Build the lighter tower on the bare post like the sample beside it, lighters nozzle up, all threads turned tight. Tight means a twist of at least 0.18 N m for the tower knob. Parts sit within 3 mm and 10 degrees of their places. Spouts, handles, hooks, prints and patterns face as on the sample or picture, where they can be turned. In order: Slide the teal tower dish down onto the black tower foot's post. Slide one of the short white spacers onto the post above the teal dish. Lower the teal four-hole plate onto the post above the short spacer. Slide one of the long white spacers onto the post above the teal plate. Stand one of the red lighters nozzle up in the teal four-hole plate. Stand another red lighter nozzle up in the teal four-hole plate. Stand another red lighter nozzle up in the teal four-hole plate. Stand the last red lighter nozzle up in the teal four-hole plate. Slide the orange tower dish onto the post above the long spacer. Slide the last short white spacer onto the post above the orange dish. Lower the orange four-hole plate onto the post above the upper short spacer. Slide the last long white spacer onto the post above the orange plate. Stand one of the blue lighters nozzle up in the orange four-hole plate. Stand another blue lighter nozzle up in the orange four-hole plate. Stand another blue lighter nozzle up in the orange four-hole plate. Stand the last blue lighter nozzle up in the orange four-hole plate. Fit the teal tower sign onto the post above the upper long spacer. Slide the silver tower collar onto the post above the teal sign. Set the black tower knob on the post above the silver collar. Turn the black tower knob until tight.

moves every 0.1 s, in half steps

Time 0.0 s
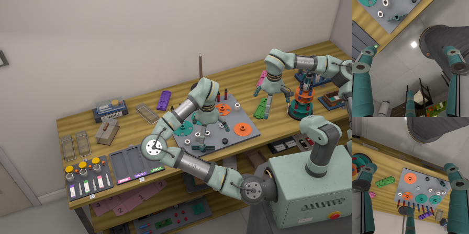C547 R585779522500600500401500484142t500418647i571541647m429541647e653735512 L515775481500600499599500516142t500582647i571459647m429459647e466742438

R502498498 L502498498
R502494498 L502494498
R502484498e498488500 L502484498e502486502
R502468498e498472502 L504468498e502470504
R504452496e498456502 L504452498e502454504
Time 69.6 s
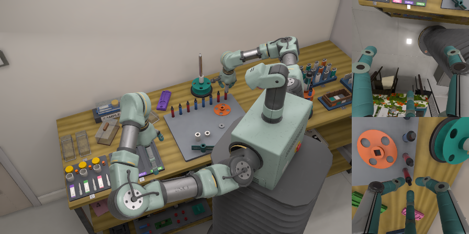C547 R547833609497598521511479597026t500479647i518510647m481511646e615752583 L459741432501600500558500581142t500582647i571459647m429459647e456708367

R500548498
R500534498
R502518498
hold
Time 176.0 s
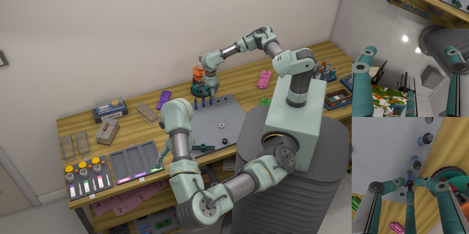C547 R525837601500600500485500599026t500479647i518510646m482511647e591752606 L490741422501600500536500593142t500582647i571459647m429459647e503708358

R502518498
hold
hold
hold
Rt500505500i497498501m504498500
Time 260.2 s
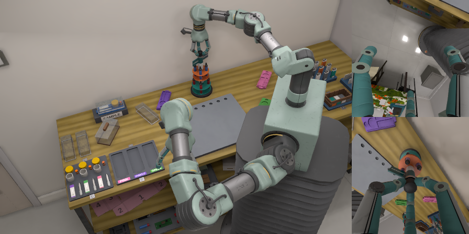C547 R513787634500600500578500563021t500481645i517509646m484509645e578729602 L490741422501600500536500593142t500582647i571459647m429459647e503708358

R502496496
Rt500511495i484493492m513491493
R502496496500496500500t500504499i494498498m505497498
R502496496500486500500t500499500i501500500m499500500
R502496496500448500500t500498500i502501500m498501500
R502498496500410500500t500497500i502501500m498501500
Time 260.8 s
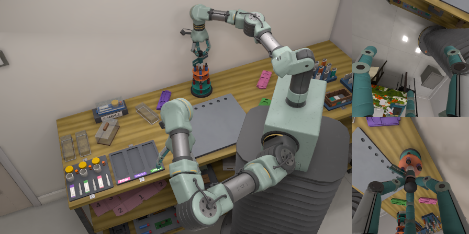C547 R514787634500600500565500576026t500479646i519510647m482510646e577729602 L491741422501600500536500593142t500582647i571459647m429459647e503708358

R502498498500384500500t500496500i503501500m497502500
R502496498500376500500t500495500i505503500m495503500e492512497
R502496498500376500500t500496500
R502494496500376500500m496502501
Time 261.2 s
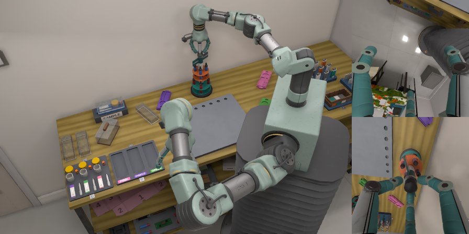C547 R513787634500600500494500600037t500473646i524513647m478513646e577732603 L490741422501600500536500593142t500582647i571459647m429459647e503708358

R502496498500376500500
R504496498500374500500t500499501i500501500
R502496498500376500500
R502498498500376500500t500499500
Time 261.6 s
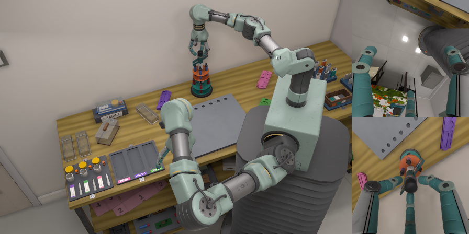C547 R514787634500600500426500567039t500472647i524514647m476513647e577735603 L491741422501600500536500593142t500582647i571459647m429459647e503708358

R502496498500376500500
R502496498500376500500
R502496496500376500500
R502496496500376500500
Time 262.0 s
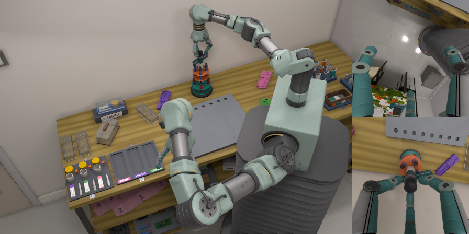C547 R514787634500600500400500495039t500472646i524514647m476513647e576737603 L490741422501600500536500593142t500582647i571459647m429459647e503708358

R502496496500374500500
R502496498500374502500
R502498498500376500500e492510495
R502496498502376500500
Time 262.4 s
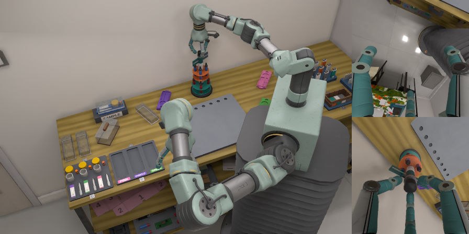C547 R514787634500600500433500426039t500472646i524514647m476513647e576740603 L490741422501600500536500593142t500582647i571459647m429459647e503708358

R502496496502376500500
R502494496500376500500
R502496498500376500500
R502496498500376500500
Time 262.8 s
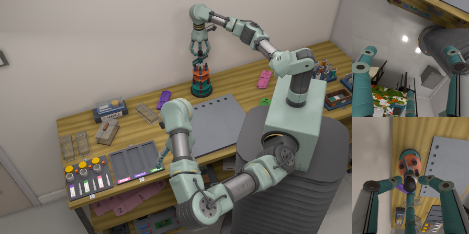C547 R514786634500600500505500400039t500472646i524514647m476513647e575742602 L491741422501600500536500593142t500582647i571459647m429459647e503708358

R502498498500376500500
R502496498500376500500
R502496498500376500500
R502496496500382500500
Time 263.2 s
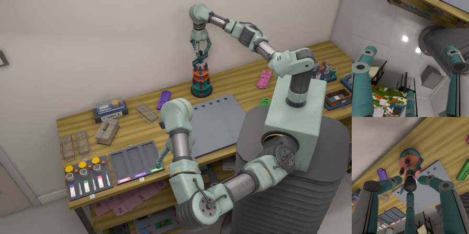C547 R513786634500600500574500433039t500472646i524514647m476513647e574745602 L490741422501600500536500593142t500582647i571459647m429459647e503708358

R502496496500418500500
hold
hold
R504498498
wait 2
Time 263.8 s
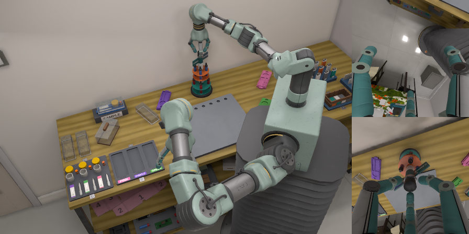C547 R514786634500600500589500454039t500472646i524514647m476513647e573746601 L491741422501600500536500593142t500582647i571459647m429459647e503708358

hold
Rt500508500i495497500m505498500
R502496498502506500500t500510500
R500496498502516500500t500505500m505497500
R500496498500534500500t500499500i495497500m505497500
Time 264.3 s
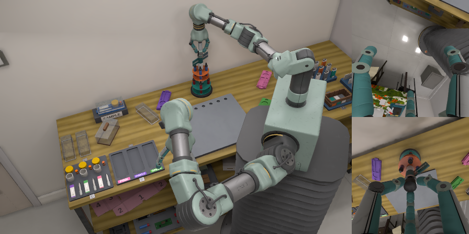C547 R514786634500600500588500452029t500479647i520512647m480512647e573746601 L490741422501600500536500593142t500582647i571459647m429459647e503708358

R502496496500566502500t500505498i493496497m507496497
R502496496500600502500t500514494i484491491m516491491
R502496498500620500500t500521490i476487484m523486484
R502496498500626500500i478488486m521487486
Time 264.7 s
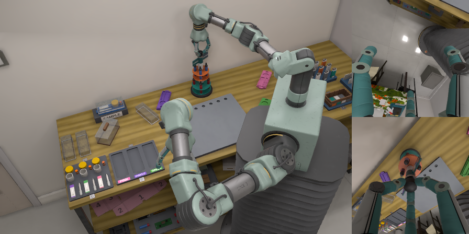C547 R513786634500600500550500413022t500481646i517509646m484510646e574744602 L491741422501600500536500593142t500582647i571459647m429459647e503708358

R502494496500628500500t500518491i478488487m520487487
R504494496500628500500t500517492
R502494496500628500500i479489488
R502494496500628500500
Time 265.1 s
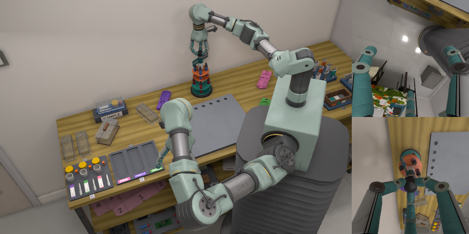C547 R513786634500600500472500404021t500481646i517509646m485510645e575741602 L490741423501600500536500593142t500582647i571459647m429459647e503708358

R502494496500628500500m519487489
R502496496500628502500
R502496496500628502500t500516492i480489488m518488489
R502496496500628500500i480490489m517488489
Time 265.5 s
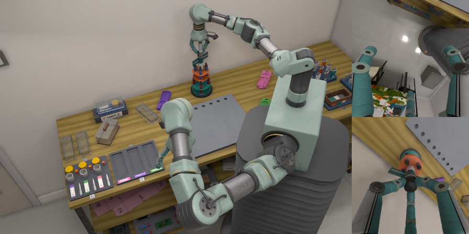C547 R513786634500600500411500453021t500481646i517509646m485510645e576739603 L491741422501600500536500593142t500582647i571459647m429459647e503708358

R502496496500628500500t500513494i484492492m514490492
R502496496500628500500t500515493i482490490m516489490
R502496496500628500500i481490489m517489490
R502496496500628500500
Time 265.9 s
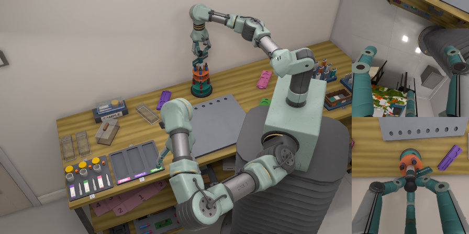C547 R513786634500600500405500532022t500481646i517510646m484510645e577736603 L491741422501600500536500593142t500582647i571459647m429459647e503708358

R502496496500628500500
R502496496500628502500
R502496496500628502500
R502496498500628500500t500513494i485491492m513490492e490480495
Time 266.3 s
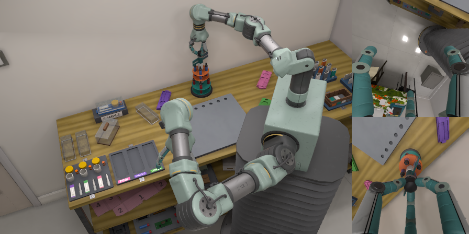C547 R513787634500600500457500590021t500482646i517510646m485510645e577734603 L491741422501600500536500593142t500582647i571459647m429459647e503708358

R502496498500628500500i484491491m514489492
R502494498500628500500
R502496496500628502500t500514493
R502496496500622500500t500515492i481490489m517488490
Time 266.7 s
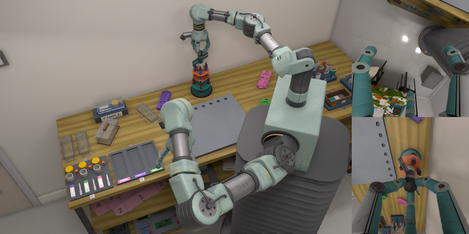C547 R513787634500600500535500594022t500481646i517510646m484510646e577730602 L490741422501600500536500593142t500582647i571459647m429459647e503708358

R502496498500584500500t500513494i485492492m514490492
Rt500511495i486493493m512491494
R502496496502510500500i487493494m511492494
hold
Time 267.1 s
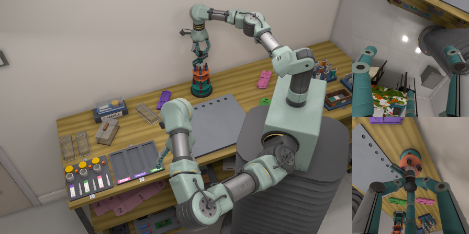C547 R513786634500600500567500574022t500481646i517510646m484511646e577729602 L491741422501600500536500593142t500582647i571459647m429459647e503708358

hold
R502496498
hold
hold
R502496498500496500500t500508497i490495496m508494496
